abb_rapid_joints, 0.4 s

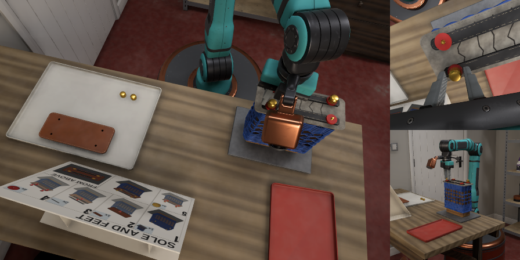R joints -14 -15 105 0 91 30, 485 105 272, 0 0 -100, 28 96 0, 31. Base. Camera 823 -96 826, -41 2 -91, -6 100 5
MoveAbsJ [-13.9,-15.2,104.5,0.2,90.8,30.0], vmax, fine, tool0;
g_MoveTo 30.6;
Set_base [0.0,0.0,0.0];

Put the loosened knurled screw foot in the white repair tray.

MoveAbsJ [-14.0,-15.2,104.6,0.0,90.7,89.3], vmax, fine, tool0;
